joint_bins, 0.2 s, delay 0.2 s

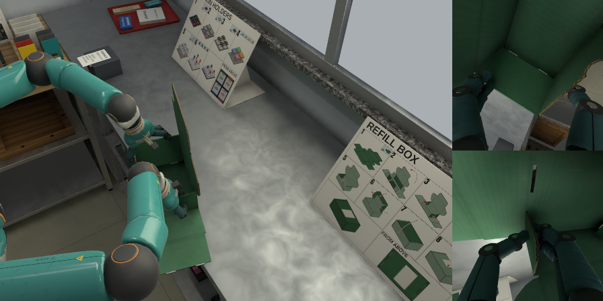R joints 113 60 -92 107 68 -59 1, 584 -110 39, 41 11 -90, 14 97 18, 0, tips 0 -4 142, 12 9 147, -12 8 147. L joints 110 45 -75 92 74 -91 80, 587 87 85, 27 14 -95, -95 -13 -29, 118, tips 0 70 145, 12 -67 147, -12 -65 147. Torso joints 387. Base. Camera 333 -738 948, 37 59 -72, 84 -54 0

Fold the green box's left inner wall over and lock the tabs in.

129 129 129 129 129 127 127 0 128 128 128 128 128 128 128 128 128 126 127 128 126 128 130 128 238 128 128 128 128 128 128 128 128 128 128 128 128 128
